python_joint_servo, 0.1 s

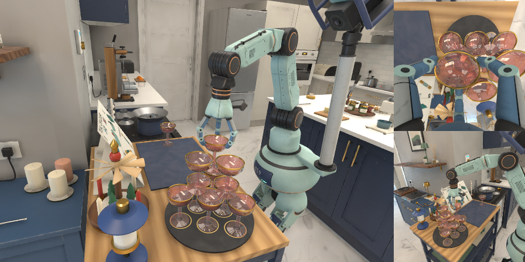R joints -23 14 87 -3 72 -35, 452 188 262, 1 0 -100, 51 86 0, 79, tips 0 -52 146, 39 21 146, -40 22 146. Torso joints 280. Base. Camera 792 816 585, -36 -85 -38, -93 37 6
arm.servo_j([-0.409, 0.244, 1.514, -0.061, 1.257, -0.615])
arm.gripper.move(0.079)
arm.move_thumb(0.000, -0.052, 0.146)
arm.move_index(0.039, 0.021, 0.146)
arm.move_middle(-0.040, 0.022, 0.146)
torso.move(0.280)
base.move(0.000, 0.000, 0.000)

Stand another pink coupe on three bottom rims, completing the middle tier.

arm.servo_j([-0.424, 0.258, 1.497, -0.058, 1.258, -0.602])
arm.gripper.move(0.064)
arm.move_thumb(0.000, -0.044, 0.146)
arm.move_index(0.027, 0.016, 0.144)
arm.move_middle(-0.027, 0.015, 0.144)
